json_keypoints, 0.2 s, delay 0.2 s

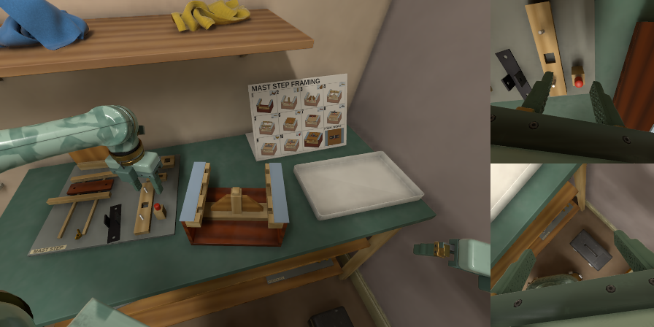R 441 -311 143, 42 1 -91, 0 -100 -1, 110. L 397 399 119, 1 -1 -100, 18 -98 1, 52. Base. Head 20 46. Camera 150 27 587, 65 24 -72, 34 -94 0
{"right": {"points": [390.5, -311.4, 251.4, 441.2, -245.7, 143.1, 441.4, -375.7, 142.3]}, "left": {"points": [396.0, 399.9, 239.5, 403.6, 363.2, 119.9, 390.9, 434.4, 119.1]}, "base": [0.0, 0.0, 0.000], "head": [0.348, 0.803]}

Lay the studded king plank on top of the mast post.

{"right": {"points": [390.6, -311.3, 251.4, 441.3, -245.7, 143.0, 441.5, -375.7, 142.3]}, "left": {"points": [390.4, 436.8, 184.2, 408.2, 405.0, 64.3, 374.1, 468.7, 64.1]}}
